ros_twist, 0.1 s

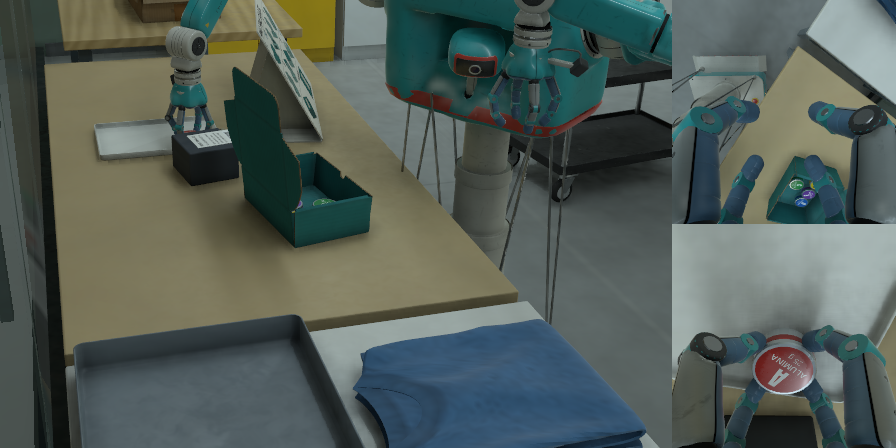R 326 -586 829, 1 0 -100, -37 93 0, 44, tips 0 -28 123, 28 0 123, 0 29 123, -29 0 123. L 355 260 1091, 2 1 -100, 71 70 1, 56, tips 0 35 123, 35 0 123, 0 -35 123, -35 0 123. Base. Camera 1691 944 1629, -70 -56 -45, -63 77 2

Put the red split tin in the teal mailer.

right_twist: {linear: {x: 0.002, y: 0.022, z: 0.249}, angular: {x: 0.00, y: 0.00, z: 0.00}}
right_gripper: {position: 0.029}
right_thumb: {thumb_x: 0.000, thumb_y: 0.000, thumb_z: 0.000}
right_index: {index_x: 0.000, index_y: 0.000, index_z: 0.000}
right_middle: {middle_x: 0.000, middle_y: 0.000, middle_z: 0.000}
right_ring: {ring_x: 0.000, ring_y: 0.000, ring_z: 0.000}
left_twist: {linear: {x: 0.000, y: 0.000, z: 0.000}, angular: {x: 0.00, y: 0.00, z: 0.00}}
left_gripper: {position: 0.056}
left_thumb: {thumb_x: 0.000, thumb_y: 0.000, thumb_z: 0.000}
left_index: {index_x: 0.000, index_y: 0.000, index_z: 0.000}
left_middle: {middle_x: 0.000, middle_y: 0.000, middle_z: 0.000}
left_ring: {ring_x: 0.000, ring_y: 0.000, ring_z: 0.000}
cmd_vel: {linear: {x: 0.000, y: 0.000}, angular: {z: 0.00}}
